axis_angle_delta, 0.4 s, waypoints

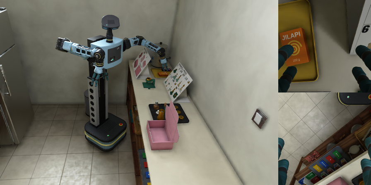R 284 -379 338, 0 0 -100, 0 100 0, 112, tips 19 -66 131, 19 66 131, -19 66 131, -19 -66 131. L 403 581 164, 21 32 -92, 58 -80 -14, 88, tips 19 52 131, 19 -52 131, -19 -52 131, -19 52 131. Base. Camera 1214 -1349 1093, -43 73 -53, 83 55 9

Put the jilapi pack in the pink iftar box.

right position: 0.0 0.0 0.0; rotation: -0.67 -0.74 -0.07 0.1
left position: -6.1 10.2 -8.5; rotation: -0.72 0.15 0.67 18.9; gripper: 8.8; thumb: 0.0 0.0 0.0; index: 0.0 0.0 0.0; middle: 0.0 0.0 0.0; ring: 0.0 0.0 0.0
base: 0.0 0.0 0.0
